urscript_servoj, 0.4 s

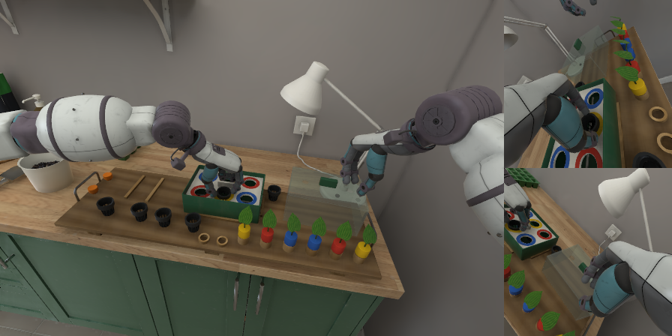R joints 118 78 -63 110 90 -77 14, 672 -413 1144, -1 0 -100, 94 34 -1, 25, tips 21 35 153, 34 81 154, 9 81 154. L joints 124 34 -87 107 82 -57 9, 713 -75 1025, 11 2 -99, -42 91 -3, 23, tips 21 -28 153, 22 -87 155, 9 -56 79. Torso joints 382. Base. Camera 171 -193 1488, 82 6 -56, 13 -99 8
servoj([2.0538, 1.3533, -1.0949, 1.9253, 1.5629, -1.3444, 0.2408]) # right
rq_move(201) # right
set_thumb([0.021, 0.035, 0.153]) # right
set_index([0.034, 0.081, 0.154]) # right
set_middle([0.009, 0.081, 0.154]) # right
servoj([2.1679, 0.5881, -1.5099, 1.8672, 1.4274, -0.9889, 0.1655]) # left
rq_move(206) # left
set_thumb([0.021, -0.028, 0.153]) # left
set_index([0.022, -0.087, 0.155]) # left
set_middle([0.009, -0.056, 0.079]) # left
set_torso([0.382])
set_base([0.000, 0.000, 0.0000])

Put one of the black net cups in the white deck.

rq_move(194) # left
set_thumb([0.021, -0.023, 0.153]) # left
set_index([0.022, -0.091, 0.155]) # left
set_base([0.000, 0.000, -0.0002])
